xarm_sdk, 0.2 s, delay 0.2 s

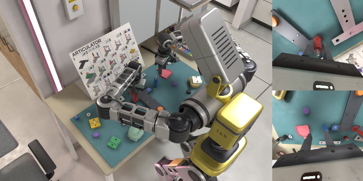R 432 -113 133, 0 -1 -100, -28 96 -1, 40. L 439 91 71, 0 0 -100, 85 53 0, 31. Base. Camera -203 657 1138, 48 -43 -77, -67 -74 -1
right.set_servo_cartesian([431.5, -112.9, 133.2, -179.7, -0.1, -163.9])
right.set_gripper_position(306)
left.set_servo_cartesian([439.4, 91.3, 70.6, -179.9, 0.0, 122.1])
left.set_gripper_position(242)
base.move(0.0, 0.0, 0.0)

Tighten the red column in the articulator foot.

left.set_servo_cartesian([439.3, 91.3, 70.2, -179.9, 0.0, 159.3])
